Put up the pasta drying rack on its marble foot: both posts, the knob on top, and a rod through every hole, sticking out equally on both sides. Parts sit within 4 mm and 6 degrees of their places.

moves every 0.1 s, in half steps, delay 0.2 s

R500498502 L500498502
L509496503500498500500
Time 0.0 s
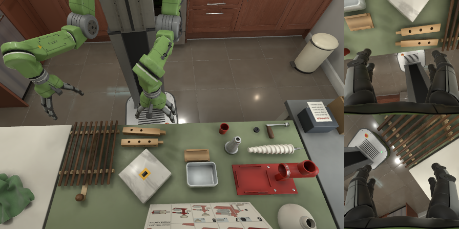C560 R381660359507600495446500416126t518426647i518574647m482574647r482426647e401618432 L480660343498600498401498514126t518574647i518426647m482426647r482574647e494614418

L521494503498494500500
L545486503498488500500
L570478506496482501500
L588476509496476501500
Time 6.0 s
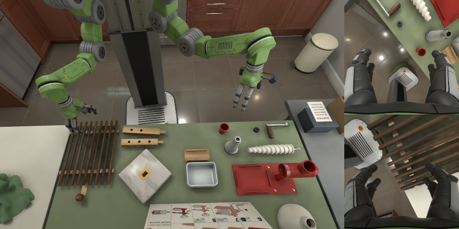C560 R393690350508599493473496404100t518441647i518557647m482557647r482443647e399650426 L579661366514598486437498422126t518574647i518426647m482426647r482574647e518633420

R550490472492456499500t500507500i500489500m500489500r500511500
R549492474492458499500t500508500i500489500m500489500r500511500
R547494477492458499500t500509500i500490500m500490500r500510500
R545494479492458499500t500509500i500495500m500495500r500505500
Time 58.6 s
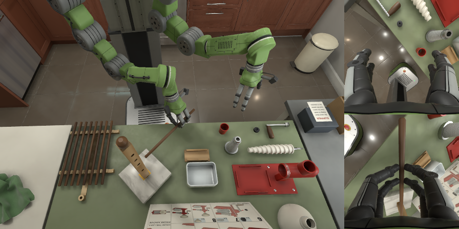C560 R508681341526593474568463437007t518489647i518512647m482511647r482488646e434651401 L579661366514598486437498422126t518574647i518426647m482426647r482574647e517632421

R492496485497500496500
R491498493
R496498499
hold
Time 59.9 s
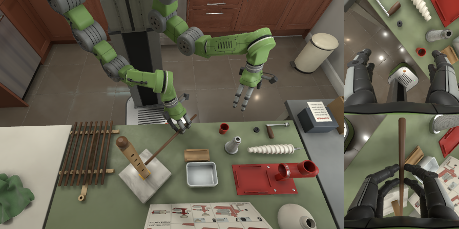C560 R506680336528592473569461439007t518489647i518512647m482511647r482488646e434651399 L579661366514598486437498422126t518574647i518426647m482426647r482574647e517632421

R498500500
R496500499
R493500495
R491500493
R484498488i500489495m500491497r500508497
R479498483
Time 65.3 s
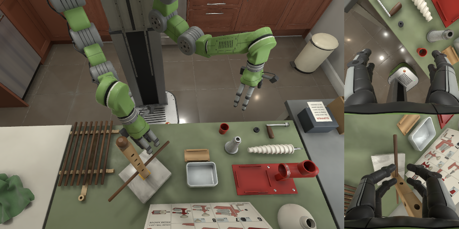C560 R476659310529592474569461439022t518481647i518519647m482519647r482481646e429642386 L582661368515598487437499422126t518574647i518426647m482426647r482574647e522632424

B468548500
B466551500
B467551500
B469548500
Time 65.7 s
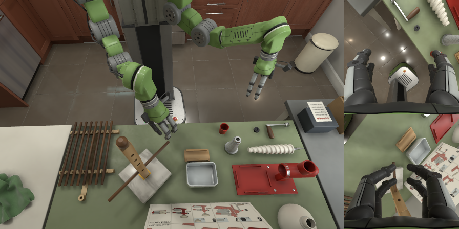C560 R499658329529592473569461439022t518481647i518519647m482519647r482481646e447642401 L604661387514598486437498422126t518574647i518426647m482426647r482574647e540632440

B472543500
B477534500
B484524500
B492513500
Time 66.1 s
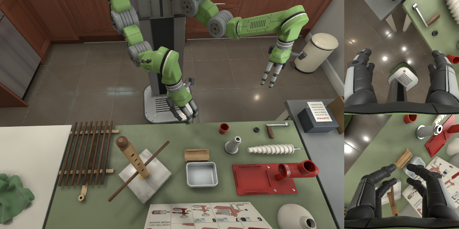C560 R515658342528592473569461439022t518481647i518519647m482519647r482481646e464642415 L621662400514598486437498422126t518574647i518426647m482426647r482574647e557632454

hold
hold
hold
hold
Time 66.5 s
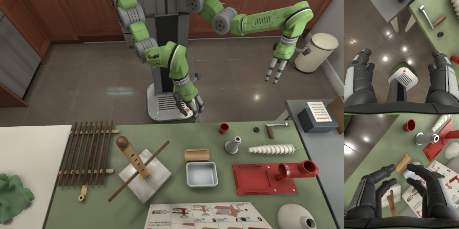C560 R516659343529592473569461439022t518481647i518519647m482519647r482481646e467642417 L621661401514598487437499422126t518574647i518426647m482426647r482574647e560632456

hold
R489500506501498504500
R467506499503494508500 L498498502
R439514495504488512500
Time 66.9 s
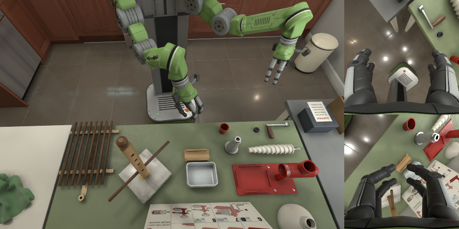C560 R515659343527593474570462440022t518481647i518519647m482519647r482481646e467642417 L622661402514598486437498422126t518574647i518426647m482426647r482574647e560632456

R416520492507482517500
R402522492509480521500
R396520493508478523500
R394518496508478525500
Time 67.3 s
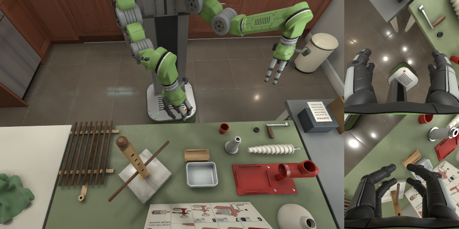C560 R499663342520596481580473447022t518481647i518519647m482519647r482481646e462641416 L622661401514598486437498422126t518574647i518426647m482426647r482574647e560632456

R394518496510478525500
R396520493510478525500
R394520492508478525500
R394522494508478525500
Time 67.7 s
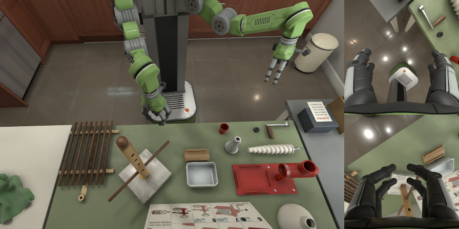C560 R476667341505599489591491460022t518481647i518519647m482519647r482481646e455637415 L622661401514598486437498422126t518574647i518426647m482426647r482574647e560632456

R394524496508478527500
R396528495508478525500
R398532493508478525500
R400538493508478525500
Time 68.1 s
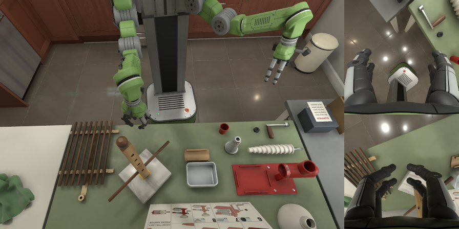C560 R450674339486599496597512479022t518481647i518519647m482519647r482481646e449636415 L622661401514598486437498422126t518574647i518426647m482426647r482574647e560632456

R402542494508480523500
R406548496508480523500
R413554497505482521500
R427556497505486518500
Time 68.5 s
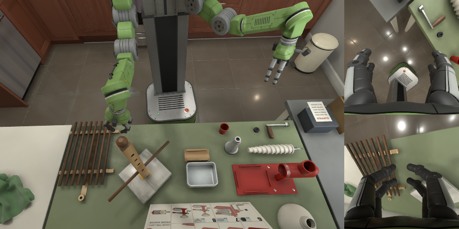C560 R431682338472596499596528493022t518481647i518519647m482519647r482481646e445639415 L622661401514598486437498422126t518574647i518426647m482426647r482574647e560632456

R445554498502488514500
R469542499499492508500
R488528500
R498512500
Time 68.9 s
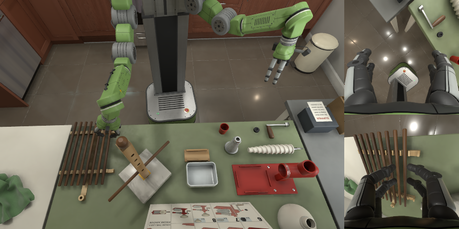C560 R419694338463593499593537503022t518481647i518519647m482519647r482481646e442643415 L622661401514598486437498422126t518574647i518426647m482426647r482574647e560632456

hold
hold
hold
R500508502
R498518500
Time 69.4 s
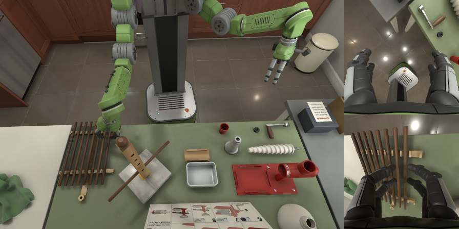C560 R418695338463593498593537503022t518481647i518519647m482519647r482481646e442644416 L622661401514598486437498422126t518574647i518426647m482426647r482574647e560632456

R498530500
R496536499500500502500
R498536500
R500532500500500500500
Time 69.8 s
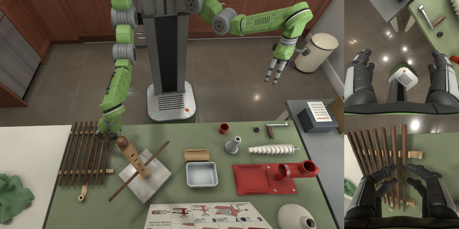C560 R418700337463593499593537503022t518481647i518519647m482519647r482481646e442645415 L622661401514598486437498422126t518574647i518426647m482426647r482574647e560632456

R498522502
R498512502
R498504502
hold
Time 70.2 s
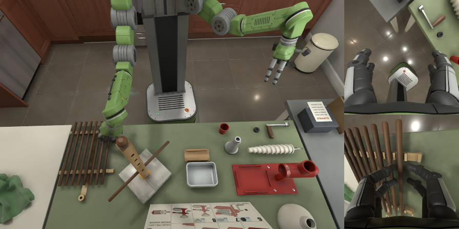C560 R418707337462593499593538503022t518481647i518519647m482519647r482481646e442646415 L622661401514598486437498422126t518574647i518426647m482426647r482574647e560632456

hold
Rt500506500i500495500m500494500r500504500
R496500503
R494500501t500506500i500495500m500494500r500504500
R494498501t500506500i500495500m500494500r500505501
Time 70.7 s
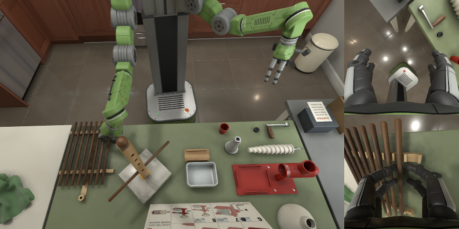C560 R418707337462593499593538503015t518485647i518516647m482516647r482483646e442646415 L622661401514598486437498422126t518574647i518426647m482426647r482574647e560632456

Rt500506500i500495500m500494500r500505500
R498498502t500501500i500497500m500493500r500505500
Rt500503499m500497499r500502499
Rt500506497i500492497m500492496r500506497
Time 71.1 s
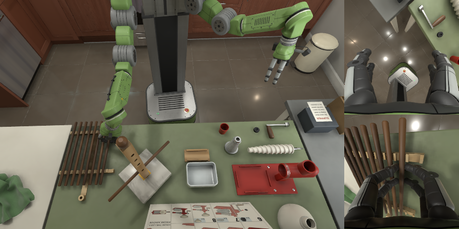C560 R417707337462593499593538503009t519489648i518514648m482512648r482487647e442646415 L622661401514598486437498422126t518574647i518426647m482426647r482574647e560632456

Rt500510496i500488495m500488494r500512495
hold
Rr500511496
R500492502m500488495r500510496
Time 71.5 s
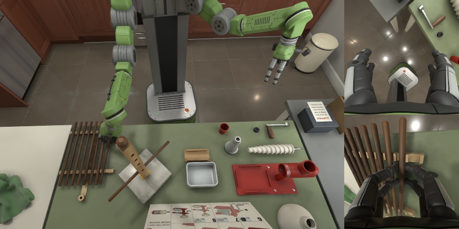C560 R417707337462593499593538503007t519490647i518513647m482511647r482488646e442646415 L622661401514598486437498422126t518574647i518426647m482426647r482574647e560632456

R500482502
R498466502
R498454502500496500500
R499446504500488500500
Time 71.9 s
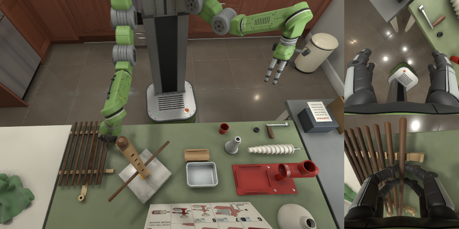C560 R417703337462593499593538503007t519490647i518513647m482511647r482488646e442645415 L622661401514598486437498422126t518574647i518426647m482426647r482574647e560632456

R499446506500482500500
R497450507500474500500
R495456507500468502500
R495460509500466502500
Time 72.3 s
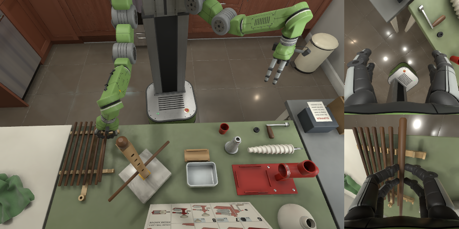C560 R417691338463593492591538518007t519490647i518513647m482511647r482488646e442645419 L622661401514598486437498422126t518574647i518426647m482426647r482574647e560632456

R497462509500466500500
R497464509500464500500
R495466509500464502500
R497468507500466502500
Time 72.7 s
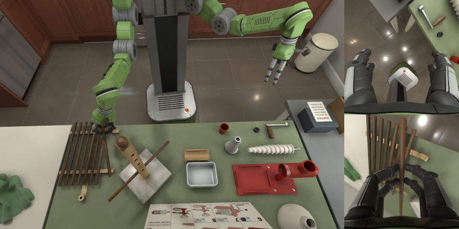C560 R416683339466592482582539542007t519490647i518513647m482511647r482488646e441645424 L622661401514598486437498422126t518574647i518426647m482426647r482574647e560632456

R501468504500466500500
R504468501500468500500
R508472497500472500500
R511480490500480500500
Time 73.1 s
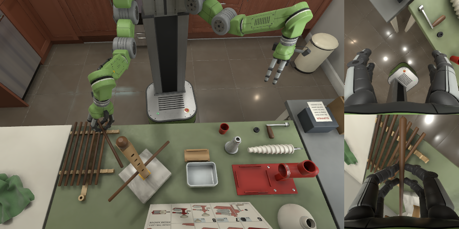C560 R417677340470592475571539559007t519490647i518513647m482511647r482488646e440645428 L622661401514598486437498422126t518574647i518426647m482426647r482574647e560632456

R514488488500488500500
R515494490500494500500
R511498492
hold
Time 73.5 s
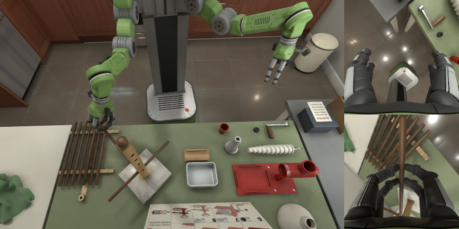C560 R420674337473592472564539566007t519490647i518513647m482511647r482488646e441643427 L622661401514598486437498422126t518574647i518426647m482426647r482574647e560632456

R500498500
hold
hold
R502498500500498500500
R505498495500494500500
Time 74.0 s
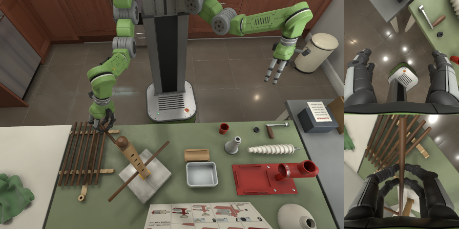C560 R420674336473592472564539566007t519490647i518513647m482511647r482488646e441643426 L622661401514598486437498422126t518574647i518426647m482426647r482574647e560632456

R507498495500494500500
R505500495500494500500
hold
R500498500
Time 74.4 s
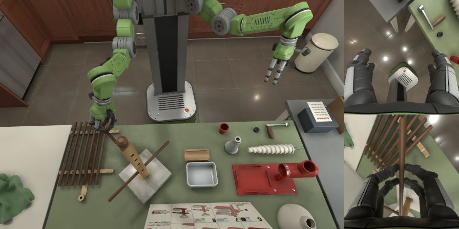C560 R422674335474592471561539569007t519490647i518513647m482511647r482488646e441643425 L622661401514598486437498422126t518574647i518426647m482426647r482574647e560632456

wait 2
R500498500
R504498497
R509498493
R515500490i500488495r500509497
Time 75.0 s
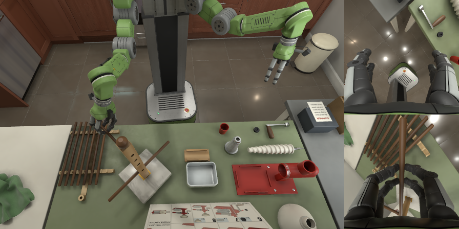C560 R422674334474592471561539569007t519490647i518513647m482511647r482488646e441643425 L622661401514598486437498422126t518574647i518426647m482426647r482574647e560632456

R520500483
R527498478
R532496473
R537498466
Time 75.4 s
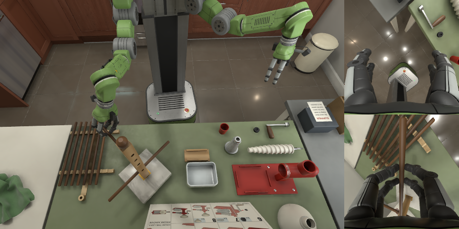C560 R427674330474592471561539569007t519490647i518513647m482511647r482488647e443641421 L622661401514598486437498422126t518574647i518426647m482426647r482574647e560632456

R544498459
R550498454
R552498454
R552498454
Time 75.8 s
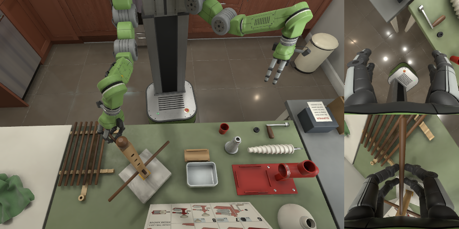C560 R436674321474592472561539569007t519490647i518512647m482511647r482488647e447637413 L622661401514598486437498422126t518574647i518426647m482426647r482574647e560632456

R550498454
R550496454498500500500
R548496456
R541498462
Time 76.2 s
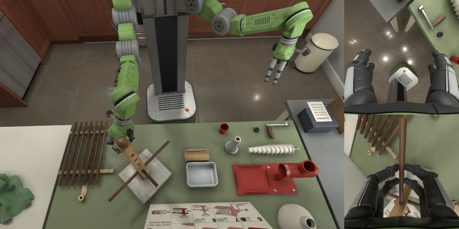C560 R447674310473592472561539569007t519490647i518513647m482511647r482488647e452631403 L622661401514598486437498422126t518574647i518426647m482426647r482574647e560632456

R528498473
R516498487
R506498497
hold
